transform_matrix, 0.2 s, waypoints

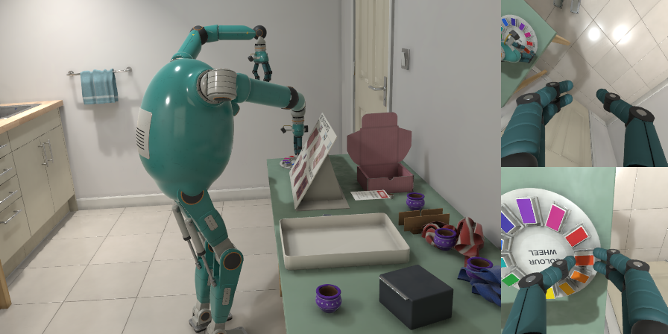R 528 46 33, 0 1 -100, 45 89 0, 25, tips 0 -21 145, 12 20 146, -12 20 146. L 500 328 359, -1 0 -100, -24 97 0, 34, tips 0 26 145, 12 -25 147, -12 -25 147. Base. Camera -625 -1777 660, 42 86 -30, 89 -46 -7
right matrix: -0.892 0.452 -0.005 0.528 0.452 0.892 0.008 0.046 0.008 0.005 -1.000 0.033; gripper: 0.025; thumb: 0.000 -0.021 0.145; index: 0.012 0.020 0.146; middle: -0.012 0.020 0.146
left matrix: -0.971 -0.239 -0.005 0.500 -0.239 0.971 0.001 0.328 0.005 0.002 -1.000 0.359; gripper: 0.034; thumb: 0.000 0.026 0.145; index: 0.012 -0.025 0.147; middle: -0.012 -0.025 0.147
base: 0.000 0.000 0.000

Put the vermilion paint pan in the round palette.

right matrix: -0.892 0.452 -0.005 0.528 0.452 0.892 0.007 0.046 0.007 0.005 -1.000 0.028; gripper: 0.010; thumb: 0.000 -0.011 0.141; index: 0.012 0.012 0.143; middle: -0.012 0.012 0.144
left gripper: 0.035; index: 0.012 -0.026 0.147
